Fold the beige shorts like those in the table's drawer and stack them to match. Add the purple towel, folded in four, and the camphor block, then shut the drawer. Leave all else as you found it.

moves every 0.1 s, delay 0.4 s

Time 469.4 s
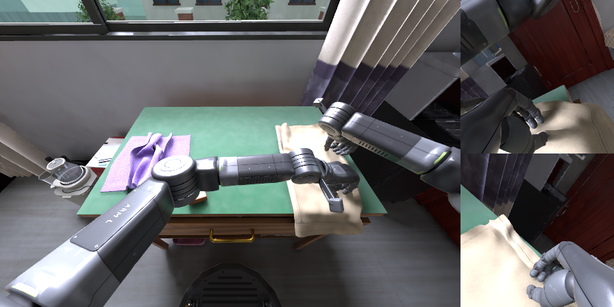C549 R599614353502599513597495522012t515533625i521560626m504561625r487561622l473562609e616562275 L586613306537593499409536478013t515467625i521439625m504440625r488439622l472437609e468579295 E500539

R510497511 Lt501500500
R509498513
R509498515
R508497516 Lt500499500
R507497517e491497511
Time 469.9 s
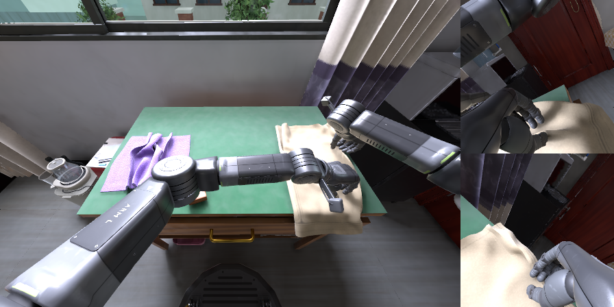C549 R606613356502599512597495523012t515533625i521560626m504561625r487561622l473562609e617562274 L586613306537593499409536478013t515468625i521439625m504440625r488439622l472437609e467579295 E500539

R505497517
R505498517
R505497516 L499498499
R505497516
R504497516
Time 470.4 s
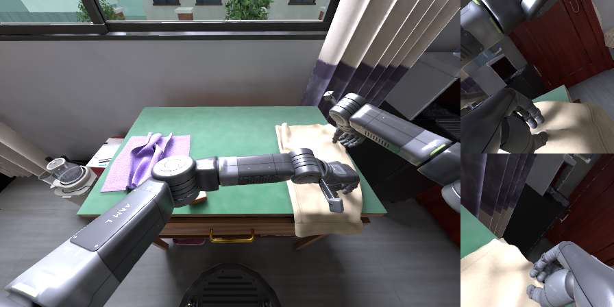C549 R611613364502599512597495523012t515533625i521560626m504561625r487561622l473562609e614561278 L586613305537593499409536478012t515467625i521439625m504440625r488439622l472437609e467579295 E500539

R503498515
R503498513
R503498509
R501498507
hold
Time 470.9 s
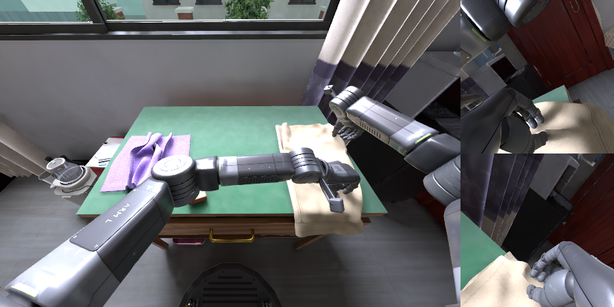C549 R614612372502599512597495523012t515533625i521560626m504561625r487561622l473562609e608561283 L586613305537593499409536478012t515467625i521439625m504440625r488439622l472437609e467579294 E500539

hold
hold
R500484498t500498500i500502500m500501501r500501500l500502500 L498485498t500501499e500490504
R499470497i500503500m500502501r500502500 L497470498500500499500t500503499i500498500m500497500r500497500l500497500e498477508
R498459496t500492499i500508499m500507500r500507500l500508500 L494459499501499499500t500509500i500492500m500492500r500492500l500491500e495468511
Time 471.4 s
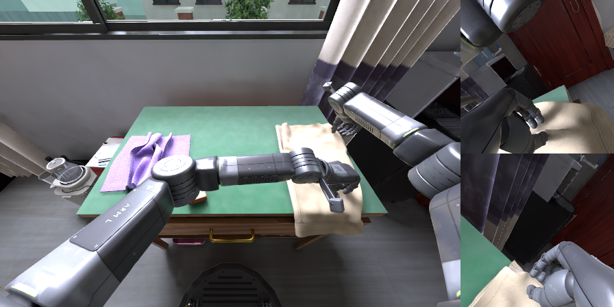C549 R615612377502599513597495523012t515533625i521560626m504561625r487561622l473562609e604561287 L586613305537593499409536478012t515467625i521439625m504440625r488439622l472437609e467579294 E500539

R496459494500498499500t500488500i500512500m500512500r500510500l500512500 L491460499501497499500t500511500i500490500m500490500r500489500l500490500e492464511
R494464492500492496500t500484500i500516500m500516500r500514500l499516500 L484467499502492500500m500492500r500492500l500492500e487474509
R491471491501487494500t500482500i500518500m500518500r500517500l500517500 L478472499503487500500t500504500i500496500e482479508
R486477488501484493500t500483500i500517500m500517500r500515500l500516499 L468477501503483499500e475485508
R482479488501484493500t500488500r500513500 L461479503503482499500e471487507
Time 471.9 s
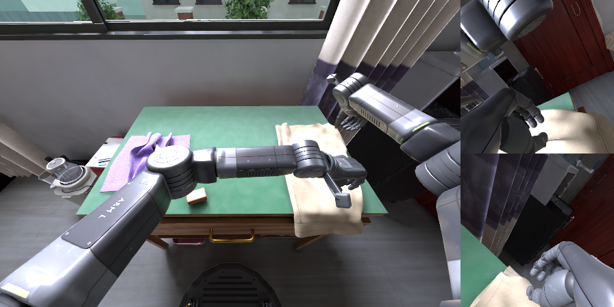C549 R615603377502599513597495523017t515531625i521563626m504563626r487564622l473565609e605557286 L585604305538593499410537478018t515470624i521437625m504437625r488436622l472434609e466572297 E500539

R478482486500484493500 L453482505502482499500e466486506
R476484486500484493500 L448484506503482500500e464484505
R474486485501484493500 L444487507503482500500e462488503
R473487485501484493500 L443489508503482500500e462494501
R473489484501484493500 L444491510503483500500e463498499
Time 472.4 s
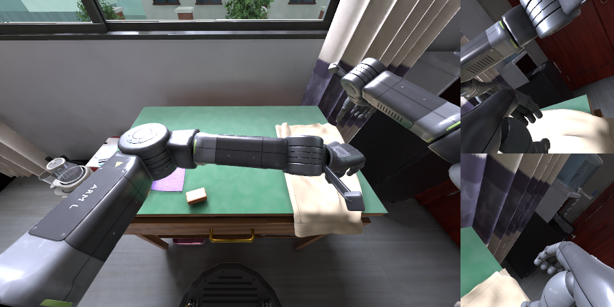C549 R610589372508598515590486542066t515507625i521588626m504588626r487586622l472591609e612552280 L572590306537592512417539461034t515478624i521429625m504429625r488428622l473426609e455561302 E500539

R474490484501484493500t500497500i500503500m500503500r500503500l500503499 L445494511503483500500e465499497
R476492485502484495500t500491500i500509500m500509500r500509500l500508497 L449497511503484500500e467500495
R477493485503484497500t500486499i500514499m500514500r500512499l499511495 L452498511503485500500e469501494
R479494485504484500500r500511499l500508496 L454500512503486500500e469503493
R479495485505484502500r500507500l499506497 L454501513503487499500e467504492
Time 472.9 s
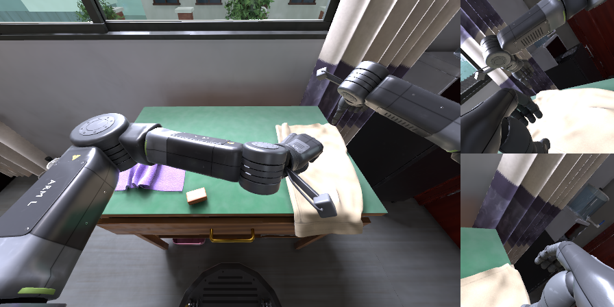C549 R598583366516597520572475565070t515504625i521589626m504589626r487590622l473591608e618550274 L546584311533590527433543439034t515478624i521429625m504429625r488428622l473426609e436557303 E500539

R479495486506483503500 L454501513504488499500e466504489
R478495485506483503500m500501500r500501500 L454500512504489499500e466504487
R478493485506483503500 L454499512504489499500e466503485
R478495485506484503500 L454501512504488499500e467504485
R478496486506484503500 L454501513504488499500e468504483
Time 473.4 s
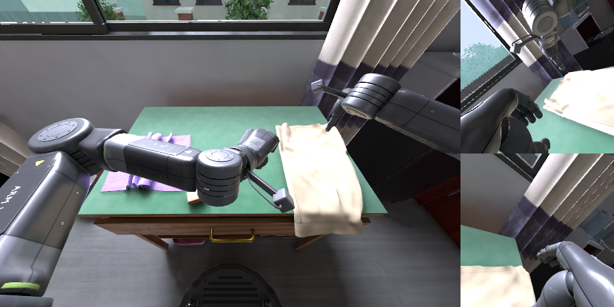C549 R587580359513594530550467580096t515490624i521604625m504603626r487604621l472602604e623550267 L521583318526588540451547427034t515478624i521429625m504429625r488428622l473426609e420558299 E500539

R478497485506483503500 L454501513504488499500e468504481
R478496485506483503500 L453500513504488499500e468503478
R478496485506483502500 L454500512504488499500e469503477
R477497485506484502500 L454501513504488499500e472503477
R477498486506484503500 L454502514504488498500e473503476
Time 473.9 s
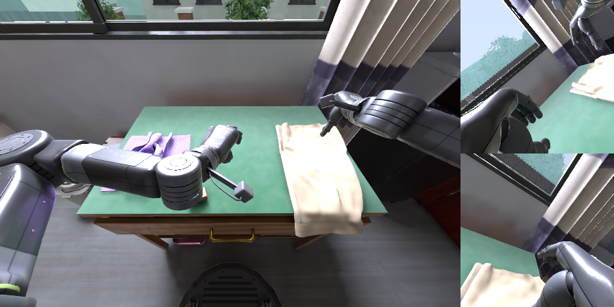C549 R576578352499591542528460588096t515490624i521604625m504604626r487605621l472603603e629552258 L499584324518584550467554422034t515478624i521429625m504429625r488428622l473426609e403560292 E500539

R477498486506483503500 L453503514504489498500e472503473
R477497486506483503500 L454502513504489499500e475502473
R479498487505485502500 L458502511503490499500e480501476
R482498489504488502500 L465501509503491499500e485501480
R487500491503490502500 L473502508503493499500e489501485
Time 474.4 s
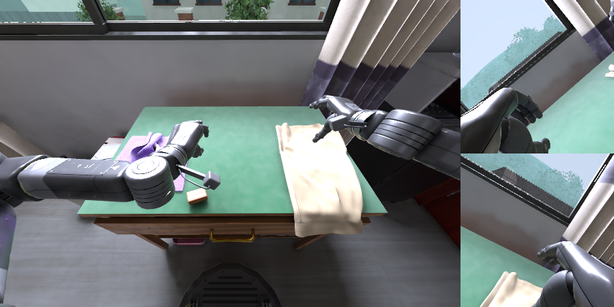C549 R565576346482586548504452588096t515490624i521604625m504604626r487605621l472603603e633553249 L475584332509580559485559421034t515478624i521429625m504429625r488428622l473426609e387561280 E500539

R491499494502493502500 L481501506502495500500
R495500496501496501500 L489501502501497500500
hold
hold
hold
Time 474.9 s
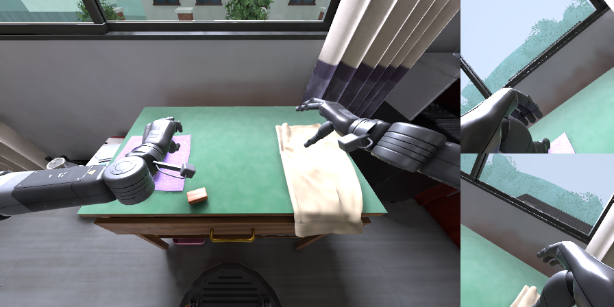C549 R555576340467581549485445582096t515490624i521604625m504604626r487605621l472603603e634554245 L456586338501577564499564423034t515478624i521429625m504429625r488428622l473426609e378562269 E500539

hold
hold
R501498500 L501499500
hold
R500499500
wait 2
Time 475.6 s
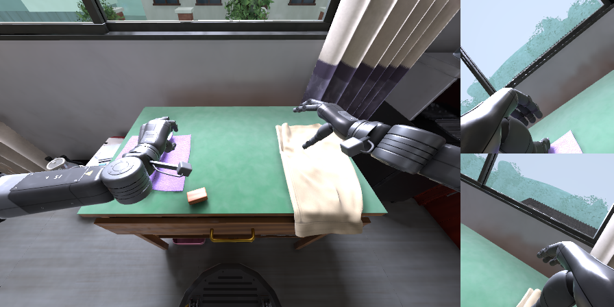C549 R553576339464580548483444581096t515490624i521604625m504604626r487605621l472603603e634554244 L453586338499576565501565424034t515478624i521429625m504429625r488428622l473426609e377562267 E500539

hold
B498499500
B493496500
B485492500
B477488500
B469484500
B462481500
